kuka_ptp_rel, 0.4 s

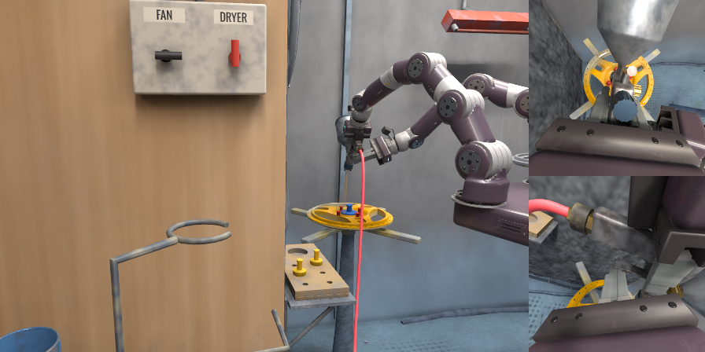R joints -19 26 35 79 122 38 -9, 560 117 244, 56 74 -38, 71 -19 67, 0. L joints -4 32 5 81 26 34 132, 600 97 280, 48 -28 -83, -54 -84 -3, 27. Torso joints 707. Base. Camera -544 1225 473, 83 -52 -19, -53 -85 0

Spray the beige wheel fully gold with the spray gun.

R: PTP_REL {A1 -2.14, A2 6.94, A3 -2.50, A4 -7.46, A5 0.60, A6 -0.07, A7 1.31}
R: GRIP(0.4)
L: PTP_REL {A1 2.95, A2 3.22, A3 -1.00, A4 -4.08, A5 -1.60, A6 1.02, A7 -1.00}
L: GRIP(0.0)
